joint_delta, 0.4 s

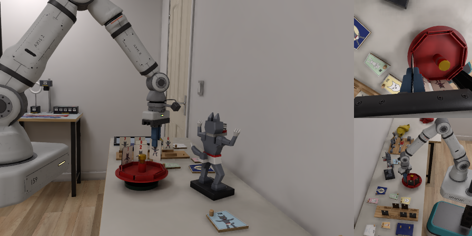R joints -26 25 116 0 39 55, 480 207 134, 0 0 -100, -49 -87 0, 2. Torso joints 505. Camera 579 -691 351, -3 99 -13, 100 3 5

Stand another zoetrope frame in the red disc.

R499510505500485501498
